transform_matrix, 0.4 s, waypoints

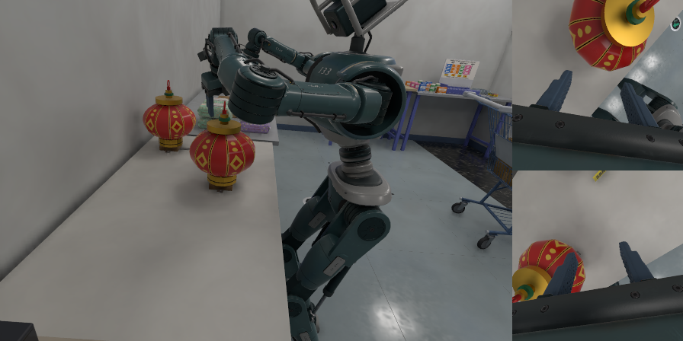R 380 -387 1106, 31 0 -95, -44 -88 -15, 60. L 401 30 1107, 1 -43 -90, -84 -49 23, 70. Base. Camera 313 933 1319, -3 -91 -41, -100 -1 8
right matrix: 0.841 -0.443 0.311 0.380 -0.468 -0.884 0.004 -0.387 0.273 -0.149 -0.950 1.106; gripper: 0.060
left matrix: 0.544 -0.839 0.015 0.401 -0.752 -0.495 -0.435 0.030 0.372 0.225 -0.900 1.107; gripper: 0.070
base: 0.000 0.000 0.000

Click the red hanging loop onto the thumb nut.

right matrix: 0.841 -0.443 0.311 0.380 -0.468 -0.884 0.004 -0.387 0.274 -0.149 -0.950 1.106
left matrix: 0.832 -0.555 0.013 0.393 -0.544 -0.819 -0.183 0.124 0.112 0.145 -0.983 1.107
